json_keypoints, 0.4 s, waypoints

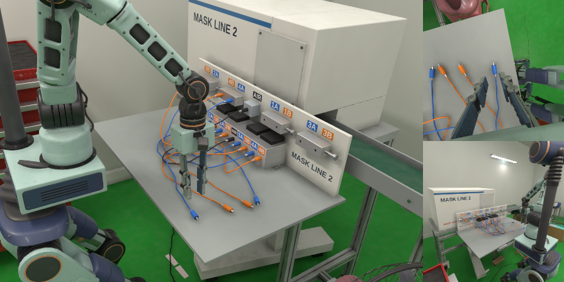R 287 -255 87, 1 -8 -100, -100 -4 0, 30. Base. Camera -151 -991 696, 48 73 -48, 85 -53 5
{"arm": {"points": [285.9, -245.9, 206.2, 311.8, -254.4, 86.6, 261.4, -256.5, 86.5]}, "base": [0.0, 0.0, 0.000]}

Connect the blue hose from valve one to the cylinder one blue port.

{"arm": {"points": [283.0, -250.8, 142.6, 308.1, -263.1, 23.2, 257.8, -259.6, 22.9]}, "base": [-0.1, 0.0, 0.000]}
